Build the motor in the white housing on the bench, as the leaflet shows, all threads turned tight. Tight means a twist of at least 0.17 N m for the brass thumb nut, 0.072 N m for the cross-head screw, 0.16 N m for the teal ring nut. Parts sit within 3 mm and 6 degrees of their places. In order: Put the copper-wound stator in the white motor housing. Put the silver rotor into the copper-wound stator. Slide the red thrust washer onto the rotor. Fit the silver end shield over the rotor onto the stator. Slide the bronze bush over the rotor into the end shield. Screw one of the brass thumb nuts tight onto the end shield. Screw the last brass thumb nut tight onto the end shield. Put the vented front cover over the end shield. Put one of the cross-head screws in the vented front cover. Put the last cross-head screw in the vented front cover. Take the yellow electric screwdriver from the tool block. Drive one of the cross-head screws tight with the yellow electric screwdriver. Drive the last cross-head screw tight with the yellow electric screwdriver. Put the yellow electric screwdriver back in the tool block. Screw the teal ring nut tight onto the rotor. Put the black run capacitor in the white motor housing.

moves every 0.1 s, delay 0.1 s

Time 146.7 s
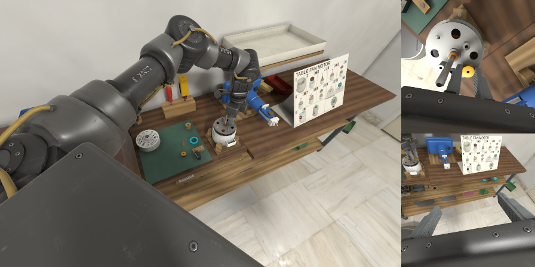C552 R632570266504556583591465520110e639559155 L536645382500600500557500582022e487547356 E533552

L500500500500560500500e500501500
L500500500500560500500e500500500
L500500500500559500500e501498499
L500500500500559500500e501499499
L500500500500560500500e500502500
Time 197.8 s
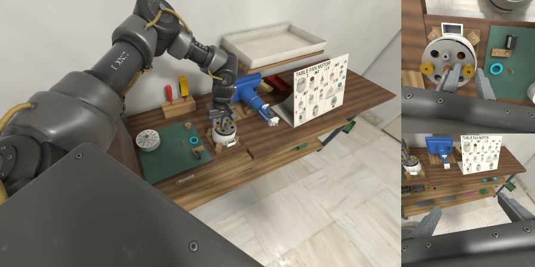C552 R632570266504556583591465520110e639558155 L518645374500600500406500465029e470539362 E533552

L500499501500438500500
L500499500500437500500e495510502
L500500499500437500500
L500500499500438500500
L499500500500438500500
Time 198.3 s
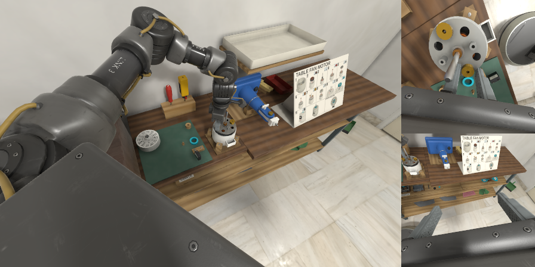C552 R632570266504556583591465520110e639558155 L519645374500600500483500401029e466546363 E533552

L500500500500438500500
L500500500500438500500
L500500500500438500500
L500500500500438501500e500504499
L500500500500438501500e502500499
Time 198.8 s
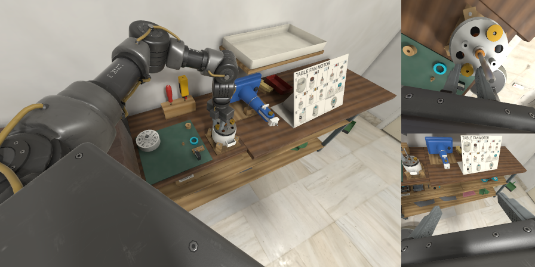C552 R632570266504556583591465520110e639558155 L518645374500600500576500435029e463552364 E533552

Re500500499 L500500500500438500500e502495500
L499500500500438500500
Re500499501 L500499500500437500500e500497500
L500500500500437500500
L500500500500438500500e501498501
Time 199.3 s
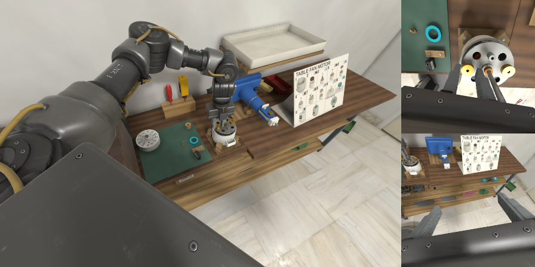C552 R632570266504556583591465520110e639558155 L518645374500600500594500534029e464552364 E533552

L500501500500437500500e499501499
L500500500500438500500e501497500
L500499500500438500500e500500500
L499500500500437500500e501497501
L500500500500437500500
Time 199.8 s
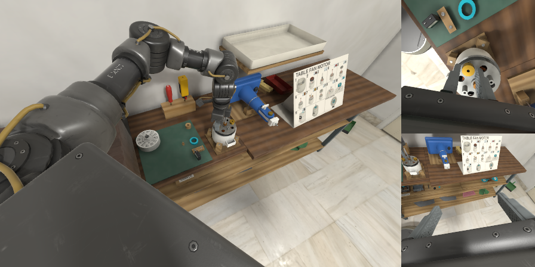C552 R632570266504556583591465520110e639559155 L518645374500600500519500598029e464552364 E533552

L500500500500438500500e501499500
L500500499500441500500e501500501
L500499500500461500500
L500500499500482500500
hold
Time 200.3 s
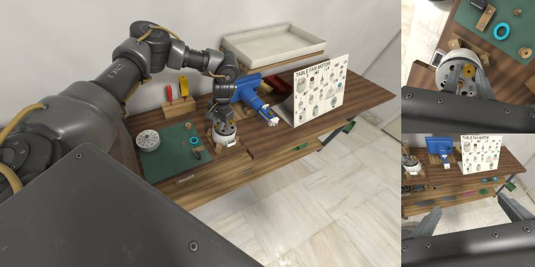C552 R632570266504556583591465520110e639558155 L518645374500600500431500573029e464552364 E533552

L499500500500500500471
hold
hold
hold
L501500499500504500500
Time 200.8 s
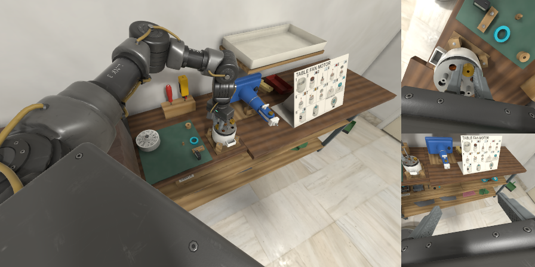C552 R632570266504556583591465520110e639558155 L518645374500600500429500570021e464552364 E533552

L501500499500523500500
L501500499499545500500e504489500
L501500499499560500500
L501500499500563500500
L501500499500563500500
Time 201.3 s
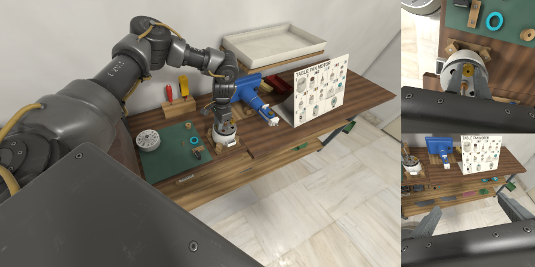C552 R632570266504556583591465520110e639558155 L518645374500600500460500591021e465549364 E533552

L501500499500562500500e506486498
L501500499500563500500
L501500499500563500500
L501500499500563500500
L501500499500563500500e502493499
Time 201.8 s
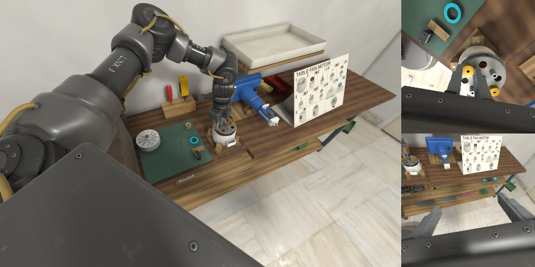C552 R632570266504556583591465520110e639558155 L518645374500600500567500574021e468543363 E533552

L501500499500563500500e500499500
L501500499500562500500e500500500
L501500499500562500500e501503500
L501500499500563500500e501503500
L501500499500563500500
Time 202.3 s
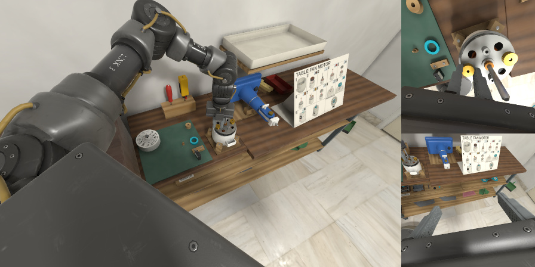C552 R632570266504556583591465520110e639558155 L518645374500600500598500479021e468541362 E533552

L501500499500562500500e500500500
L501500499500563500500
L501500499500562500500e500502500
L501500499500562500500e501503500
L501500499500562500500e498505501
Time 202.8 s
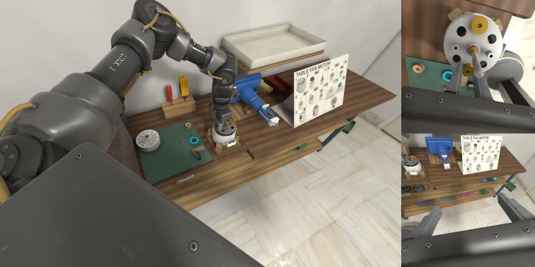C552 R632570266504556583591465520110e639558155 L518645374500600500531500405021e468541362 E533552

L501500499500562500500
L501500499500563500500e500500500
L501500499500563500500
L501500499499562500500e500500500
L501500499499562500500
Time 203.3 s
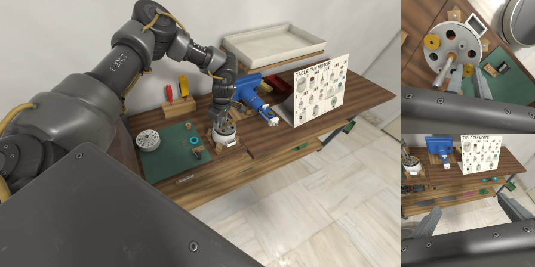C552 R632570266504556583591465520110e639558155 L518645374500600500433500426021e468541362 E533552

L501500499500559500500
L501500499500540500500
L501500499500518500500
hold
hold
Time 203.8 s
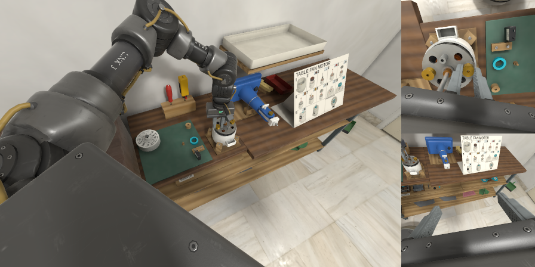C552 R632570266504556583591465520110e639558155 L518645374500600500400500493021e470539362 E533552

L501500499500500500510
L501500499500500500508
hold
hold
L499500501500496500500
